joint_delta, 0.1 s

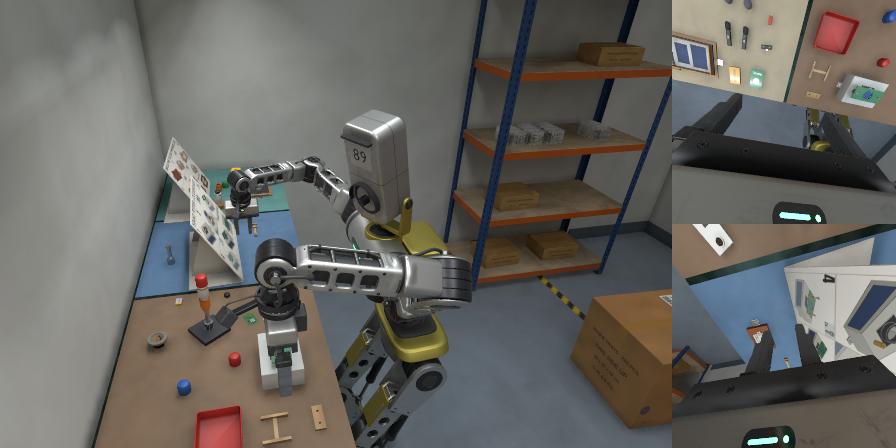R joints 114 72 -106 101 90 -99 -63, 414 -414 192, 0 -17 -99, 100 1 0, 32. L joints -3 135 14 85 134 -100 6, 362 417 398, 0 0 -100, 0 -100 0, 110. Torso joints 376. Base. Camera 396 979 991, -19 -85 -49, -98 21 2

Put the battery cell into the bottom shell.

R500501500501500500500500 L500501500500500500500500 B500500568
